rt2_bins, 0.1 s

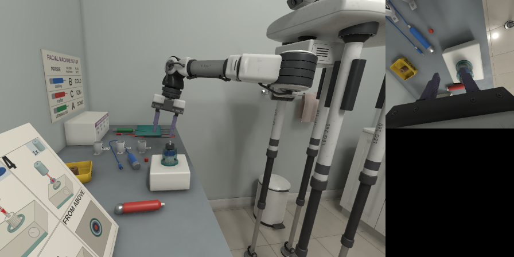R 744 52 175, 20 7 -98, -97 16 -18, 49. Base. Camera 791 715 367, -22 -94 -26, -98 21 5

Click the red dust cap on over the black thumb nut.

0 132 120 124 120 116 164 141 128 128 128
